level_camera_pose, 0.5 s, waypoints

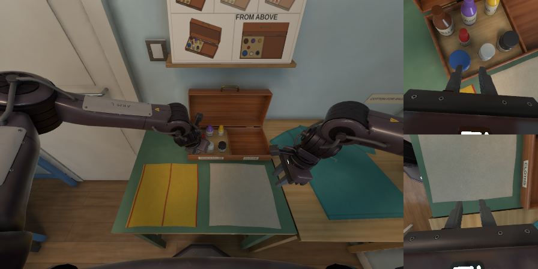R 269 502 240, -14 99 0, 5 0 100, 30. L -11 536 409, 19 87 45, 89 4 -45, 30. Base. Head 0 48. Camera 1434, 0 75 67, 100 0 0
R567626310486599500505500600030 L497634352519587545589504455030 B500500500 E500500

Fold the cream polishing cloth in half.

R567635310486599501505500600030 L507638333523595522552507415030
